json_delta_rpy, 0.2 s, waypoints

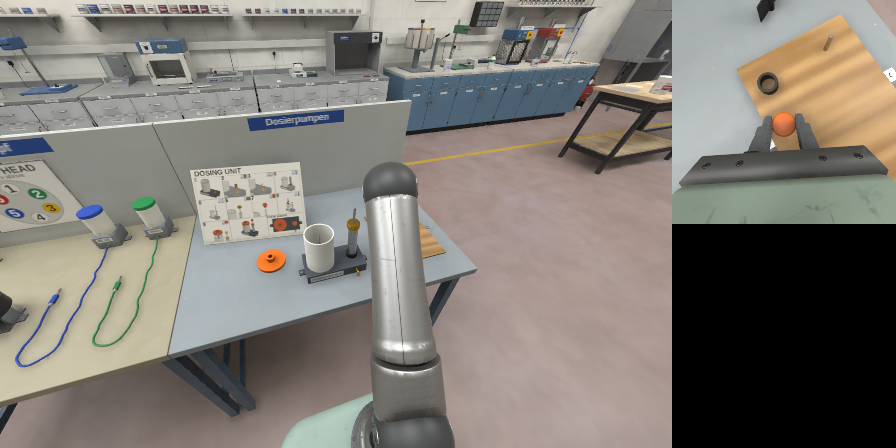R 662 -286 900, 48 -22 -85, -42 -91 0, 32. Base. Head -17 41. Camera 13 125 1570, 72 -22 -66, -30 -96 0

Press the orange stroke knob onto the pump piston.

{"arm": {"position": {"x": 0.0, "y": 10.2, "z": 36.0}, "rotation": {"roll": 0.0, "pitch": 0.0, "yaw": 2.0}, "grip": 0.20}}
